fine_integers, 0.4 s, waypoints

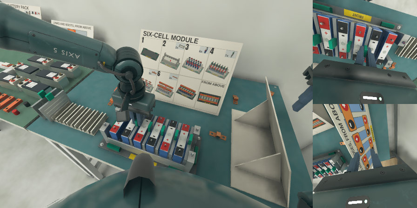R 302 -401 232, 0 0 -100, -49 -87 0, 33. L 383 33 119, 1 0 -100, 43 90 0, 8. Base. Head -5 47. Camera 109 -7 492, 68 -6 -73, -8 -100 0
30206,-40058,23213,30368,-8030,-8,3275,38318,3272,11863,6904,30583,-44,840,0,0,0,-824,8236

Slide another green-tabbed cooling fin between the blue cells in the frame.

30214,-40047,23231,30367,-8032,-9,3275,38328,3269,10952,6900,30571,-28,43,-5,3,0,-826,8235
